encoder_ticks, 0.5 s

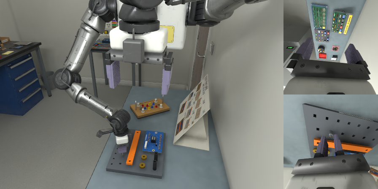R joints 29 27 -87 95 32 -73 -40, 296 -83 78, 0 0 -100, -89 -46 0, 20. L joints 110 19 -107 74 -69 86 -128, 609 90 607, 0 0 -100, 0 100 0, 94. Torso joints 748. Base. Camera 948 179 779, -84 -21 -50, -24 97 0
2379,2352,1055,3132,2410,1221,1587,20,3303,2263,827,2895,1266,3021,590,94,748,0,0,2048

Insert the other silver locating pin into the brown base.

2369,2337,1052,3081,2405,1257,1574,20,3303,2263,827,2895,1266,3021,590,94,748,0,0,2048
